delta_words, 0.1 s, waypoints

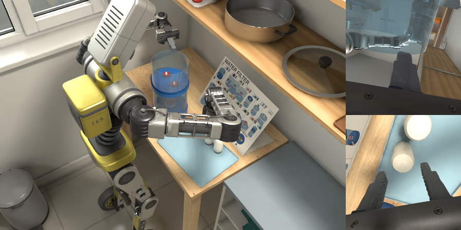R 178 1245 1020, 0 100 0, -28 0 -96, 52. L 1 1033 1331, 30 15 -94, 95 -1 30, 0. Base. Camera 2134, 0 75 66, 100 0 0

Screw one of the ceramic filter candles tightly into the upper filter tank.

R right 1 down 29 away 1 cw 1 L right 1 down 10 near 1 tipaway 1 tipleft 1 B500500500
